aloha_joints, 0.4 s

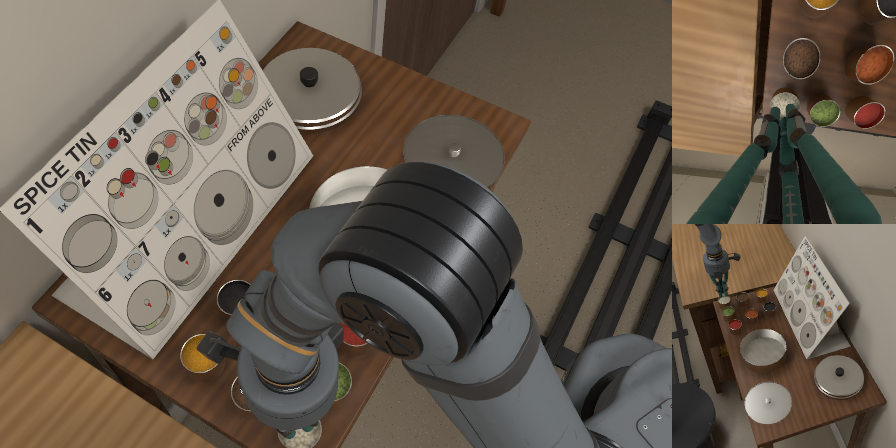R joints -63 64 28 133 -5 22 120, 405 134 78, 0 0 -100, 79 -61 0, 12. Torso joints 806. Camera 240 318 914, 27 -46 -85, -86 -52 0
[-1.101, 1.125, 0.480, 2.328, -0.093, 0.385, 2.103, 0.09, 0.806]

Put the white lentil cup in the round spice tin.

[-1.114, 1.152, 0.587, 2.334, -0.055, 0.254, 2.119, 0.09, 0.806]
